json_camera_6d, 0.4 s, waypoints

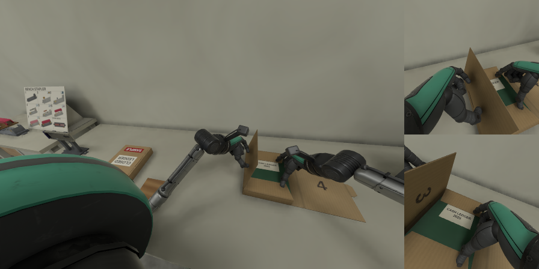R 305 141 529, -23 70 68, 30 -61 73, 77, tips 15 -19 118, 15 103 124, 6 43 75, -10 40 66, -22 40 60. L 177 92 524, 62 72 32, -30 59 -75, 42, tips 16 -8 117, 15 -85 119, 6 -44 75, -10 -40 66, -22 -39 60. Base. Camera 494, -9 -80 -59
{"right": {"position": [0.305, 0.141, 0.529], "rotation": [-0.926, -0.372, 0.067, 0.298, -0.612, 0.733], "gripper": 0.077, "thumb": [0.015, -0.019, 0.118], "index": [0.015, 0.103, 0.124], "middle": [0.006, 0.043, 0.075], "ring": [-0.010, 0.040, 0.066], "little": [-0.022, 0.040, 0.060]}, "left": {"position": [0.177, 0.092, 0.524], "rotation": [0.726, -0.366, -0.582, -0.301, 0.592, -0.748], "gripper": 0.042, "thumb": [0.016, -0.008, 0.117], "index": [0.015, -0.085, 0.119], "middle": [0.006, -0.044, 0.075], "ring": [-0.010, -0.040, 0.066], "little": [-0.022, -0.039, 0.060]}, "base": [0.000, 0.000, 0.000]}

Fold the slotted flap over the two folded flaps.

{"right": {"position": [0.303, 0.149, 0.531], "rotation": [-0.925, -0.374, 0.073, 0.299, -0.593, 0.748], "gripper": 0.062, "thumb": [0.013, -0.016, 0.120], "index": [0.016, 0.091, 0.126], "middle": [0.006, 0.043, 0.075], "ring": [-0.010, 0.041, 0.066], "little": [-0.021, 0.039, 0.060]}, "left": {"position": [0.182, 0.100, 0.530], "rotation": [0.719, -0.375, -0.586, -0.301, 0.591, -0.748], "gripper": 0.042, "thumb": [0.016, -0.009, 0.117], "index": [0.015, -0.086, 0.119], "middle": [0.006, -0.044, 0.075], "ring": [-0.010, -0.040, 0.066], "little": [-0.021, -0.039, 0.059]}, "base": [0.000, -0.001, 0.000]}
